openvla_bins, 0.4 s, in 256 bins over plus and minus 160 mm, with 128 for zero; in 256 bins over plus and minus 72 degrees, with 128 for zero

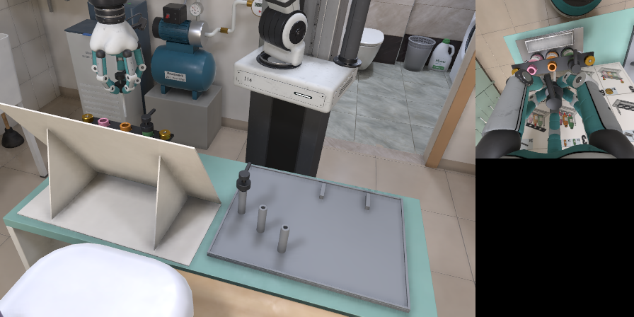R -271 -170 881, -4 80 59, 17 59 -79, 23, tips 0 -21 144, 18 -6 146, 11 15 145, -11 15 145, -19 -6 145. Base. Camera 634, 5 -80 -60

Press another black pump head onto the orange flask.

123 134 137 128 128 128 14 128 128 128 128 129 127 128 128 127 129 128 128 128 128 128 128 128 128
